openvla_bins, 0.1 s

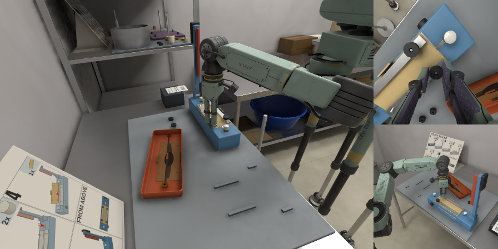R 98 -29 710, 6 83 55, -47 51 -72, 24. Base. Camera 1281, -6 -83 -55

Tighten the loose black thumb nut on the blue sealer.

128 128 128 128 128 128 77 128 128 128
